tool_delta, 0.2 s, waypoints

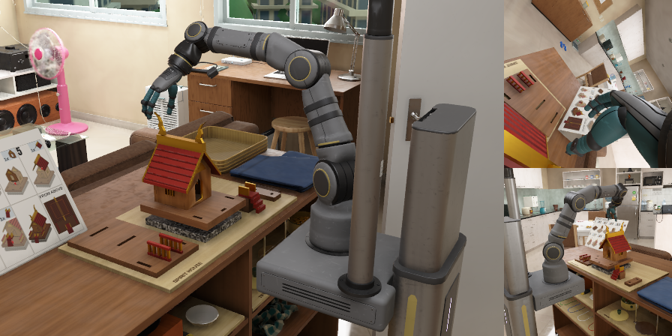R -234 404 1454, -24 97 10, -64 -8 -76, 57, tips 13 4 106, 20 75 106, 5 70 105. Base. Camera 728, 0 36 93, 100 0 0

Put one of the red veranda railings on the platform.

R559549494501496496491t500505498i500491500m500495500 B500500500
